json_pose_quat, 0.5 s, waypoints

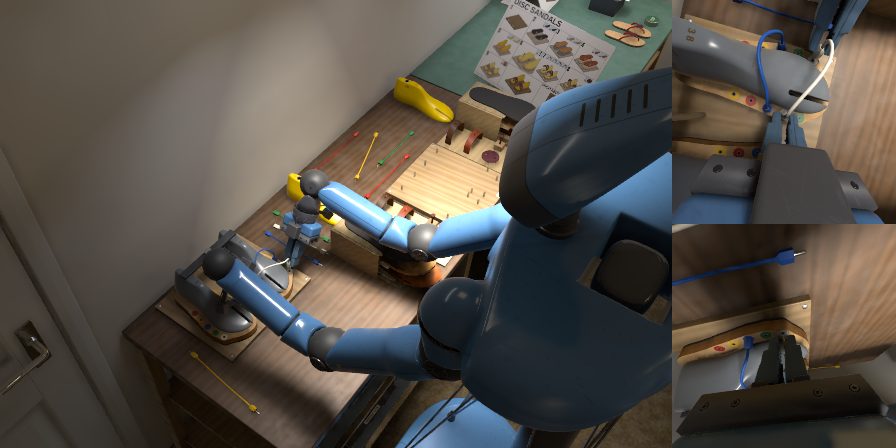R 635 12 894, -3 51 -86, -100 0 3, 11. L 659 135 893, 3 -46 -89, -100 -7 0, 11. Base. Camera -126 833 2285, 40 -53 -75, -80 -60 0
{"right": {"position": [0.635, 0.012, 0.894], "rotation": [0.174, -0.679, 0.685, 0.197], "gripper": 0.011}, "left": {"position": [0.659, 0.135, 0.893], "rotation": [0.163, 0.712, -0.661, 0.173], "gripper": 0.011}, "base": [0.000, 0.000, 0.000]}

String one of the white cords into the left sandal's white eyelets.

{"right": {"position": [0.635, 0.011, 0.888], "rotation": [0.183, -0.677, 0.683, 0.204], "gripper": 0.000}, "left": {"position": [0.659, 0.135, 0.888], "gripper": 0.000}, "base": [0.000, -0.001, 0.000]}
